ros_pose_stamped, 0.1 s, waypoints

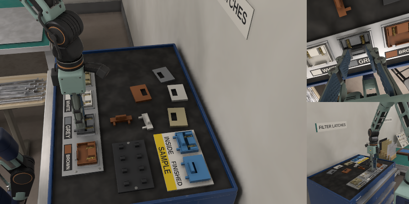R 389 -139 48, 0 0 -100, -1 -100 0, 40. Camera 454 -837 716, 15 73 -67, 98 -18 2
pose: {position: {x: 0.3889, y: -0.1387, z: 0.0476}, orientation: {x: -1.000, y: 0.004, z: 0.000, w: 0.000}}
gripper: {position: 0.0404}

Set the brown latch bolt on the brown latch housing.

pose: {position: {x: 0.3977, y: -0.1372, z: 0.0596}, orientation: {x: -1.000, y: -0.003, z: 0.002, w: -0.003}}
gripper: {position: 0.0204}
